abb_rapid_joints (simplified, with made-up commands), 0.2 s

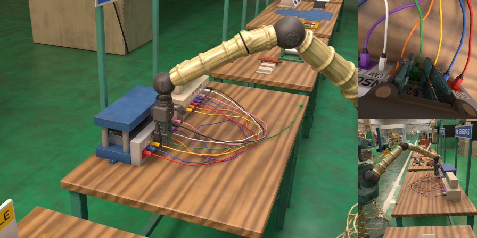R joints 130 4 -17 69 12 -61 22, 906 -418 906, 0 0 -100, 67 74 0, 25. Torso joints 485. Base. Camera 1402 1054 1715, -32 -85 -42, -94 35 2
MoveAbsJ [129.6,4.4,-17.3,69.5,12.1,-61.1,21.5], v10, fine, tool0;
g_MoveTo 24.8;
Set_torso [485.2];
Set_base [0.0,0.0,0.0];

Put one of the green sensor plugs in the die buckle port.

MoveAbsJ [129.7,4.4,-17.3,69.6,12.1,-61.0,21.4], v10, fine, tool0;
g_MoveTo 28.5;
Set_base [0.1,0.0,0.0];
